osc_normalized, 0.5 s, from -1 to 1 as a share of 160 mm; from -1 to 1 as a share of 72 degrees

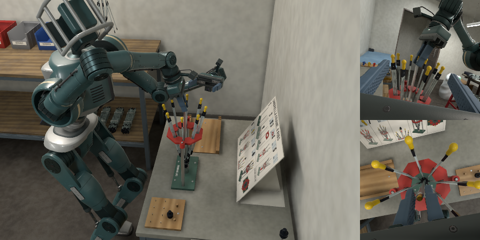R 471 -2 353, 31 5 -95, 18 -98 1, 18. L 501 161 359, -14 -96 23, -99 15 1, 100. Base. Camera 828 -1162 1149, -25 78 -58, 95 30 -2

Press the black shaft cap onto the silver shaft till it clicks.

[0.005, -0.035, 0.290, -0.002, 0.010, 0.000, 0.54, 0.000, 0.000, 0.000, 0.000, 0.000, 0.000, -0.81, 0.000, 0.000, 0.000]
